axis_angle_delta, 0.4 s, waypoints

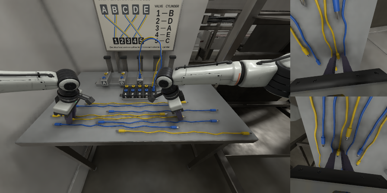R 461 -184 17, 0 -43 -91, 100 2 0, 21. L 440 382 17, -2 42 -91, -100 -2 1, 21. Base. Head 0 43. Camera 153 0 442, 73 0 -68, 0 -100 0

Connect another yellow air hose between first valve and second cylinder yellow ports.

right position: 0.0 0.0 0.0; gripper: 0.7
left position: 0.0 0.0 0.0; gripper: 0.7
base: 0.0 0.0 0.0
